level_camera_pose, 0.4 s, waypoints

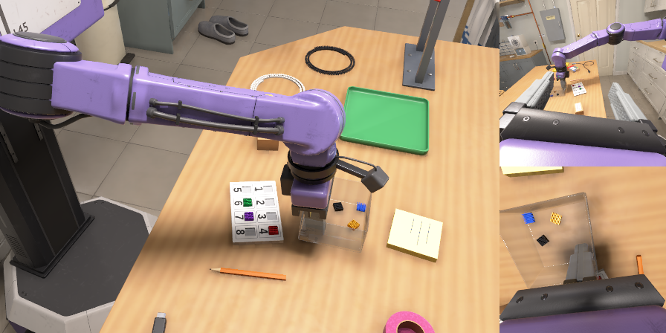R 116 600 466, 14 99 -4, -26 0 -97, 0. L 29 336 896, -19 7 -98, -93 32 20, 94. Camera 1482, 1 71 70, 100 -2 0
R529650366514599496474500403000 L507584474481507402407532520094

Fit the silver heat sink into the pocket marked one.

R530651367515599496474500403000
